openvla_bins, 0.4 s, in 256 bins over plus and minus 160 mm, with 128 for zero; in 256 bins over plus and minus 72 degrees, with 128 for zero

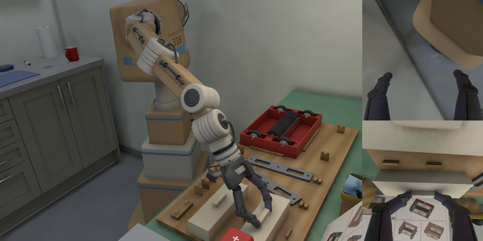R 187 217 712, 51 86 5, 61 -40 69, 43, tips 0 -30 145, 0 30 146. L 87 111 1940, 18 90 41, -88 33 -35, 126, tips 0 75 146, 0 -74 147. Base. Camera 1409, -9 -90 -43

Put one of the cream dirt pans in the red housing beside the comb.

127 97 116 128 128 128 58 128 128 128 128 128 128 128 128 128 128 128 128 255 128 128 128 128 128 128 128 128 128
